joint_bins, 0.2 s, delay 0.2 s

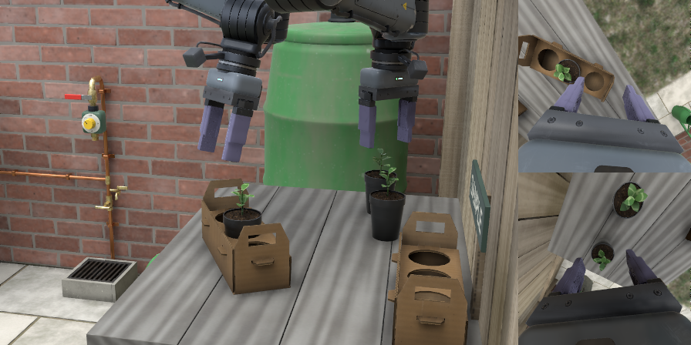R joints 7 2 -34 79 -41 -82 -28, 363 -21 148, 0 0 -100, -98 -20 0, 75. L joints -7 9 -58 94 -75 -75 145, 51 -39 158, -26 -9 -96, -22 97 -3, 72. Torso joints 764. Base. Camera -243 -1081 439, 31 91 -28, 94 -33 0

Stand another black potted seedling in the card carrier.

129 127 127 126 129 128 128 204 148 163 89 152 165 134 115 194 128 128 128 128
